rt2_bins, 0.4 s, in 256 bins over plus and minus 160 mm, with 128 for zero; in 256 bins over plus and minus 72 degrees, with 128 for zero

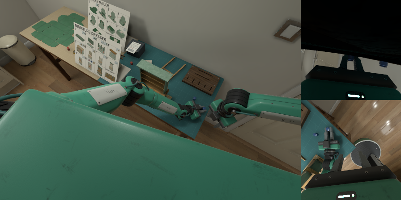R 425 -198 209, 1 0 -100, -77 -64 -1, 50. L 580 -194 14, 52 -74 -43, 82 57 0, 18. Base. Camera 117 18 851, 44 15 -89, 32 -95 0

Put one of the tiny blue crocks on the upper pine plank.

0 128 128 128 128 128 128 140 128 128 140 128 128 128 255 128 128 128
